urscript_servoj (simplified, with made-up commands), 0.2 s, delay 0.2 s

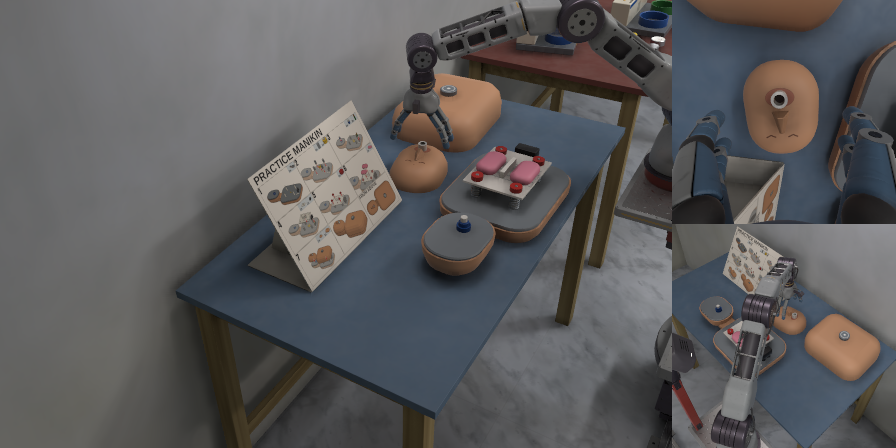R joints -31 46 63 -5 73 -157, 918 338 123, 2 -8 -100, -99 -17 0, 126, tips 18 -74 147, 18 74 146, -18 74 147, -18 -74 147. Torso joints 311. Base. Camera 129 1859 1108, 47 -65 -60, -83 -55 -5
servoj([-0.5378, 0.8002, 1.1030, -0.0847, 1.2665, -2.7450])
rq_move(0)
set_thumb([0.018, -0.074, 0.147])
set_index([0.018, 0.074, 0.146])
set_middle([-0.018, 0.074, 0.147])
set_ring([-0.018, -0.074, 0.147])
set_torso([0.311])
set_base([0.000, 0.000, 0.0000])

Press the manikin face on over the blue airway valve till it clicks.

servoj([-0.5350, 0.8164, 1.1064, -0.0896, 1.2381, -2.7702])
